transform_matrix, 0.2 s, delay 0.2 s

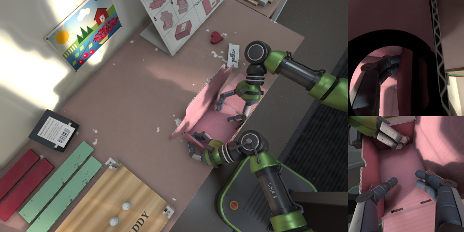R 471 -70 49, 20 72 -67, 97 -25 3, 37, tips 0 -26 144, 12 28 146, -12 28 146. L 507 95 25, 74 5 -67, -6 100 0, 3, tips 0 2 145, 12 -18 145, -12 -19 146. Base. Camera 440 243 826, 22 -23 -95, -79 -61 -3
right matrix: 0.146 0.968 0.202 0.471 0.650 -0.248 0.718 -0.070 0.746 0.026 -0.666 0.049; gripper: 0.037; thumb: 0.000 -0.026 0.144; index: 0.012 0.028 0.146; middle: -0.012 0.028 0.146
left matrix: -0.672 -0.064 0.738 0.507 -0.045 0.998 0.046 0.095 -0.740 -0.003 -0.673 0.025; gripper: 0.003; thumb: 0.000 0.002 0.145; index: 0.012 -0.018 0.145; middle: -0.012 -0.019 0.146
base: 0.000 0.000 0.000

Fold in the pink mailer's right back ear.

right matrix: 0.256 0.898 0.359 0.470 0.612 -0.438 0.659 -0.138 0.749 0.051 -0.661 0.052; gripper: 0.045; thumb: 0.000 -0.031 0.145; index: 0.012 0.030 0.147; middle: -0.012 0.030 0.147
left matrix: -0.643 -0.084 0.761 0.508 -0.051 0.996 0.067 0.097 -0.764 0.005 -0.645 0.020; gripper: 0.000; thumb: 0.000 -0.023 0.128; index: 0.012 -0.003 0.139; middle: -0.012 0.003 0.138
